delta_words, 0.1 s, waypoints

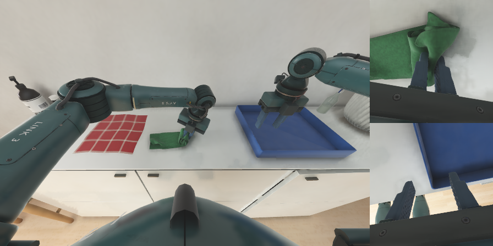R 299 308 323, 0 100 0, 100 0 -1, 53. L 12 404 357, -22 97 12, 90 25 -36, 11. Base. Head 0 43. Camera 439, 0 68 73, 100 0 0

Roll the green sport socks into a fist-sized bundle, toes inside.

R up 1 near 1 tipaway 0 L left 9 up 22 near 7 tipnear 3 ccw 8 tipright 11 close 6 B500500500 E497500
